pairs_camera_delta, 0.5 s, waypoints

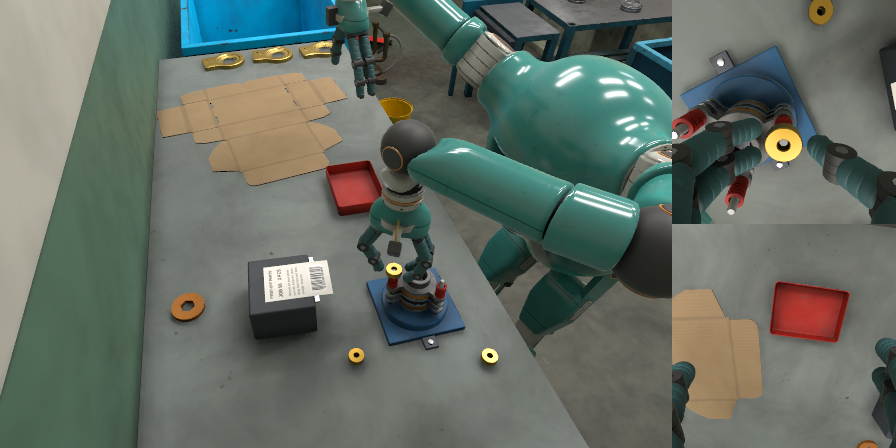R 28 -302 946, 1 72 70, 39 64 -66, 126, tips 0 -75 146, 12 74 147, -12 74 147. L 96 70 776, 1 72 69, -97 -17 19, 33, tips 0 26 145, 12 -24 146, -12 -24 146. Base. Camera 715, -1 -72 -70

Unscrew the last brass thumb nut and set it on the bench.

R: position x=+0 y=+0 z=+0 | L: position x=+1 y=-1 z=+1 rotation rx=+0.8 ry=+49.3 rz=+46.9 grip=-1 thumb thumb_x=+0 thumb_y=+0 thumb_z=+0 index index_x=+0 index_y=+1 index_z=+0 middle middle_x=+0 middle_y=+1 middle_z=+0 | base forward=+0 left=+0 turn_left=+0.0
